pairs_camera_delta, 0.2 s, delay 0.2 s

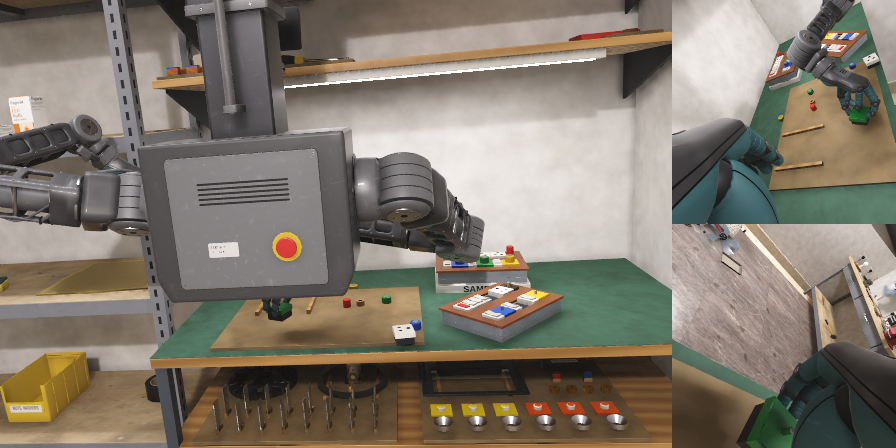R -135 195 1323, -22 91 36, -48 22 -85, 40, tips 15 21 124, 23 76 125, 6 76 125, -10 41 57. L -470 -29 1334, 8 97 22, -91 16 -38, 96, tips 15 12 123, 21 -106 124, 4 -106 125, -13 -107 122. Base. Camera 538, -8 -97 -21

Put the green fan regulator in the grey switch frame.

R: position x=+89 y=-11 z=-3 rotation rx=+1.2 ry=+17.2 rz=+3.8 grip=-15 thumb thumb_x=+2 thumb_y=+26 thumb_z=-7 index index_x=-1 index_y=-14 index_z=-2 middle middle_x=+0 middle_y=-13 middle_z=-3 ring ring_x=+0 ring_y=+1 ring_z=-1 | L: position x=+0 y=+0 z=+0 rotation rx=+0.0 ry=+0.0 rz=+0.1 | base forward=+0 left=+0 turn_left=+0.0
